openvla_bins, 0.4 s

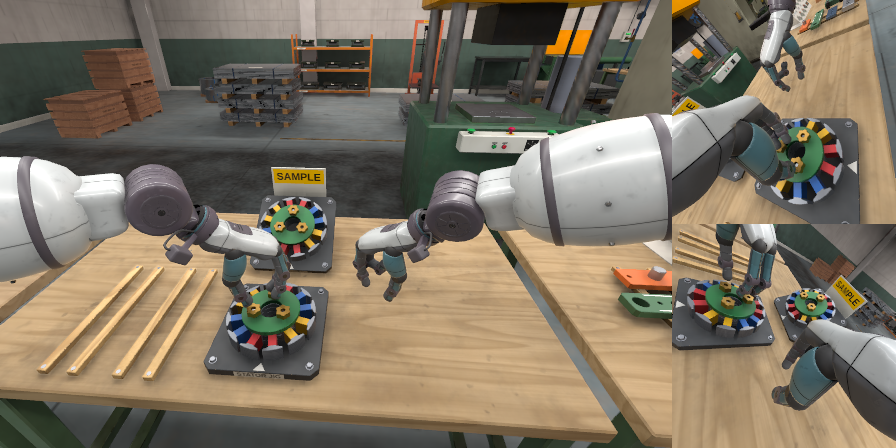R 85 127 641, 0 85 53, -72 -36 59, 22, tips 22 29 153, 22 87 155, 9 55 93. L -145 131 595, 0 86 52, -83 28 -47, 32, tips 22 -32 153, 34 -84 155, 9 -84 154. Base. Head 4 32. Camera 523, 0 -85 -53

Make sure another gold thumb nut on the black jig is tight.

128 128 128 128 128 128 46 128 128 128 128 128 128 128 128 128 133 124 135 128 40 74 69 128 128 128 128 128 128 128 128 128 128 128 128 128 128
